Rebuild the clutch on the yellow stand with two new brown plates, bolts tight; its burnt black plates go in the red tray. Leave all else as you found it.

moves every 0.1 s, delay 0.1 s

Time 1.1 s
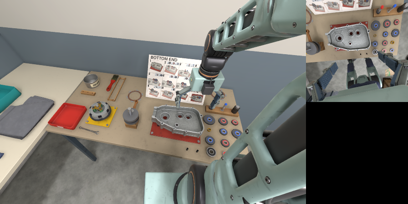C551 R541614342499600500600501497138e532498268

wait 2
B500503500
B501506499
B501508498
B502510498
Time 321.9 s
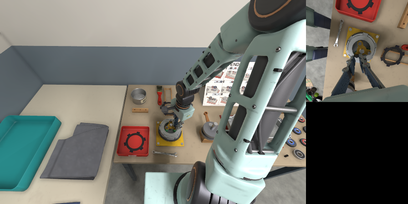C551 R528657343499600499458501591014e543509304

R501500496500545500500
R500500496500553500497
R499500496499555499500
R498500496499555499500
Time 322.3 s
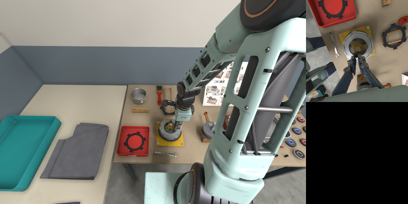C551 R529657342499600500514500599009e538508303

R498500497500556500500
R497500497500555500500
R497500498499555500500
R497500499499551500500
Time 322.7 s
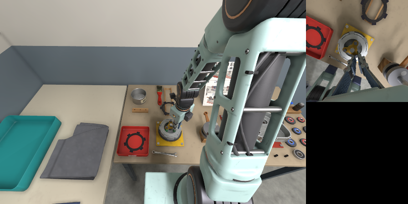C551 R528657340500600500582501557009e531507303

R497500499500543500500
R498500500500525500500
R499500500500508500500
R500500500
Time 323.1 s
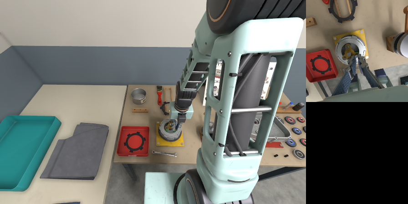C551 R527657340500600499600500499009e526507302

hold
R500500500500497500507
R501500500500481500500
R502500500500464500500
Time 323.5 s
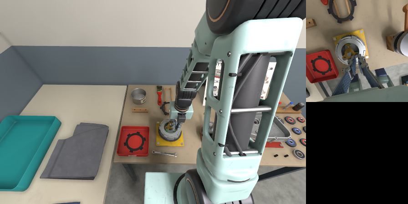C551 R527657340500600499600500499011e526507302

R504500501500452500500
R504500502500445501500e514501501
R503500503500442501500e514501502
R502500503500442500500
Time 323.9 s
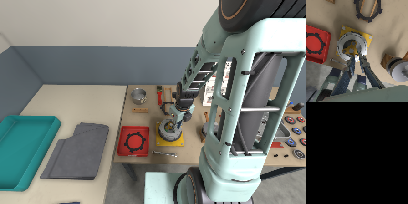C551 R528657340499600499578501562016e531507303

R501500503500442500500
R501500504500441500500
R500500504500442500500
R499500503500446500500
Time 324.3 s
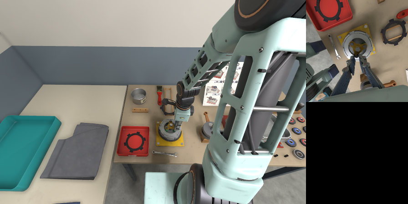C551 R529657342499600499491501600016e540509304

R500500502500467500500
R500500501500488500500
hold
hold
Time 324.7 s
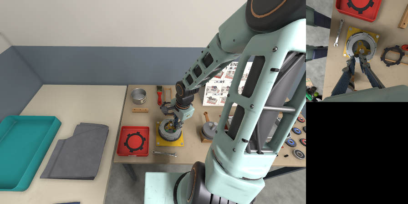C551 R528657343500600499452501588016e542509304

R500500499500506500492
R501500499500514500500
R501500498500530500500
R501500496500546500497
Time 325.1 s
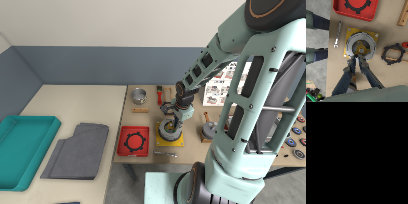C551 R528657343500600499461501592010e542509304

R500500496500554500500
R499500496500554500500
R499500496500555500500
R498500497499556500500
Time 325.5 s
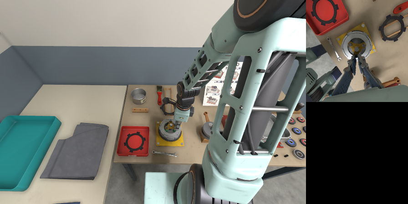C551 R528657341499600500534501594009e536508303

R497500497499555500500
R497500498499555499500
R497500498500550500500
R497500499500544500500
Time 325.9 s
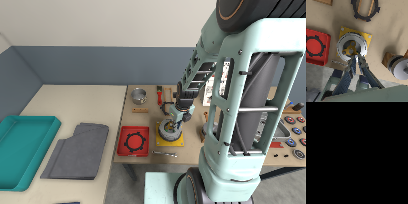C551 R527657340500600499592501539009e529507303

R498500499500526500500
R499500500499509500500
hold
hold
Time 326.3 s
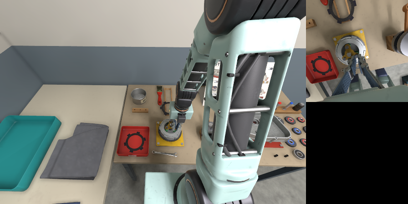C551 R527657340499600499600500497009e525507303

R501500500500481500507
R503500500500461500500
R503500501500450500500
R503500502500444501500
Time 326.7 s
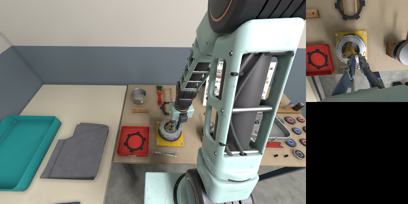C551 R527657340500600499597501525016e528507303

R503500503500442501500
R503500503500442500500
R501500503500443500500
R500500503500442500500
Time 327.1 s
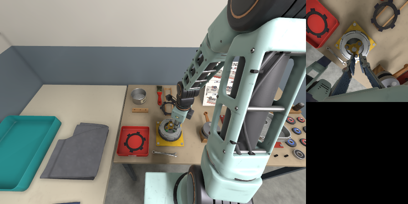C551 R528657341500600499545501589016e535508303

R501500504500443501500
R500500504500446501500
R500500502501467500500
R499500500501489500500
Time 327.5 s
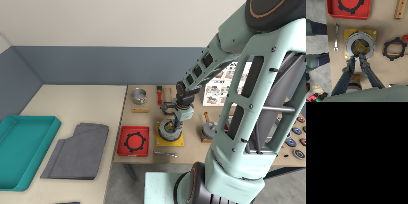C551 R528657343499600499461501592016e543509304

R499500500
hold
R500500500500501500492
R500500499500506500500
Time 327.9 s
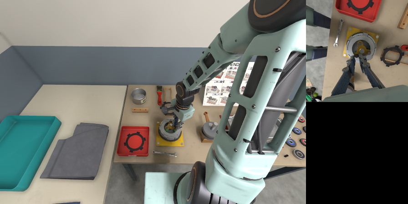C551 R528657343499600500452500588016e543509304

R500500499499514500500
R501500498499530500500
R501500497500545500497
R500500496500552499500
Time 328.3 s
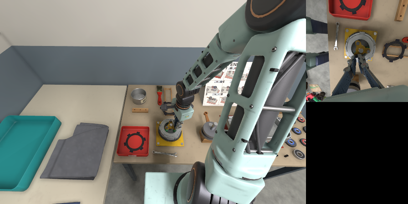C551 R528657342499600499475501597009e541509304

R500500496500555499500
R499500496500555500500
R498500496499555500500
R498500497499555500500
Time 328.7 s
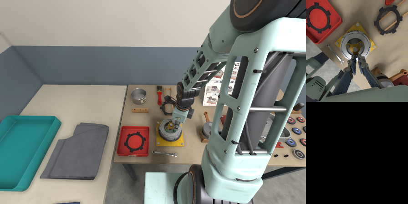C551 R528657341499600500562501579009e533508303

R497500497499554500500
R497500498500551500500
R497500499500543500500
R498500499499526500500
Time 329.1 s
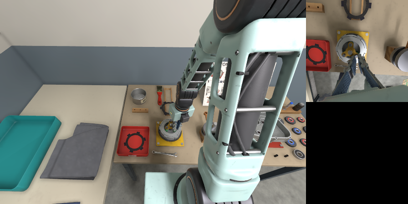C551 R527657340499600500598501521009e528507303

R499500499499508500500
R500500499500501500500
hold
hold
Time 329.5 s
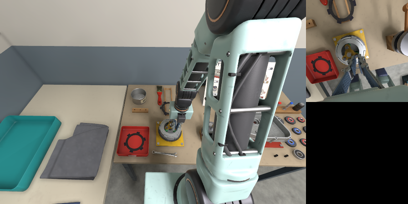C551 R527657340499600499600500497009e526507303

R501500499500480500507
R503500500500461500500
R503500502500450500500
R503500502500444500500
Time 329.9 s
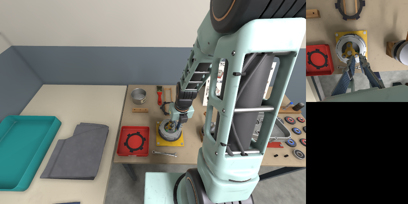C551 R527657340500600500594501534016e530507303

R503500503500443500500e514501501
R503500503500442500500
R501500504500442500500
R501500504500441500500
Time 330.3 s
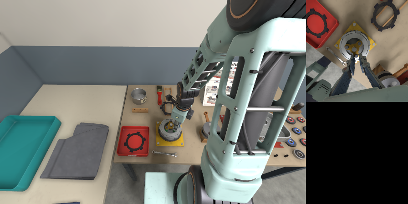C551 R529657341500600499535501594016e537508303

R500500504500441500500
R499500503500446500500
R499500502500467500500
R500500501500488500500
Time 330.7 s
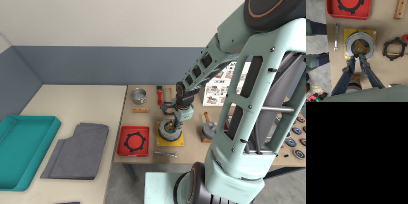C551 R528657343500600499456500590016e543509304

R500500500
hold
R500500500500502500492
R500500499500506500500
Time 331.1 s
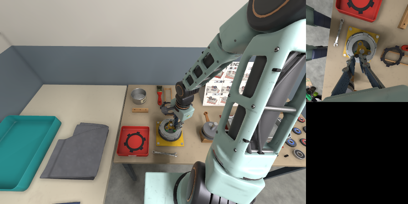C551 R528657343500600499452500588016e543509304

R500500499500514500500
R501500497500530500500
R501500496500545500497
R500500496499553500500
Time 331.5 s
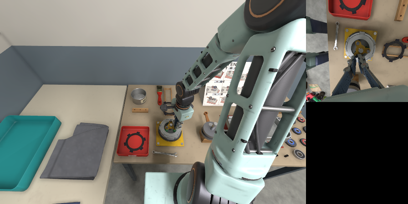C551 R528657342500600500474500597009e541509304

R499500496499555500500
R499500496500555500500
R498500497500554500500
R497500497499555500500
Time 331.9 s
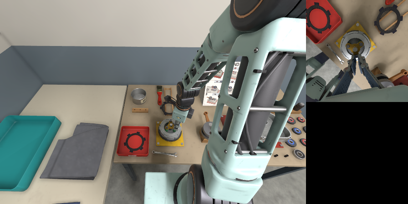C551 R528657341499600500553501585009e535508303

R497500498499554500500
R497500498500551500500
R497500499500544500500
R498500499499526500500
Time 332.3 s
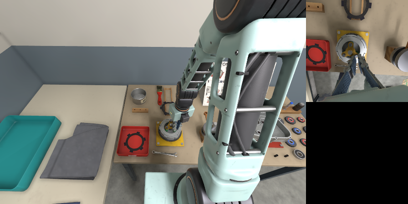C551 R527657340499600500598501521009e528507303

hold
R500500500500501500500
hold
hold
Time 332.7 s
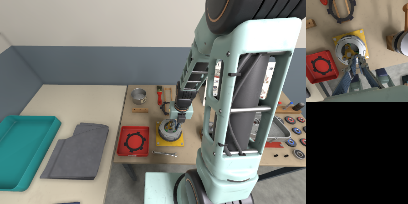C551 R527657340500600499600500497009e526507303

R501500500500481500507
R503500500500461500500
R503500501500450500500
R503500502500445500500
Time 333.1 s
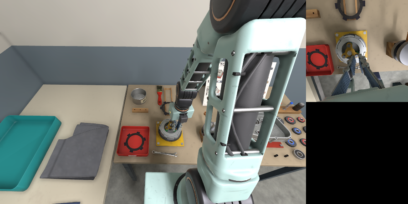C551 R527657340500600499597501525016e528507303

R503500503500442500500
R502500503500442500500e514501502
R501500503500442500500
R501500504500442500500
